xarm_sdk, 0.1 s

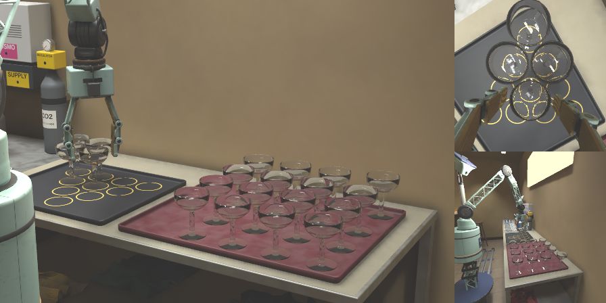R 688 159 890, 0 0 -100, 71 -70 0, 106. Base. Camera -1003 -1030 1459, 88 40 -27, 42 -91 1
arm.set_servo_cartesian([687.6, 158.7, 890.4, 179.8, 0.1, 45.2])
arm.set_gripper_position(513)
base.move(0.0, 0.0, 0.0)

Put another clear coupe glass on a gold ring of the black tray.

arm.set_servo_cartesian([687.1, 157.3, 908.4, 179.8, 0.2, 45.2])
base.move(0.0, -0.1, 0.0)
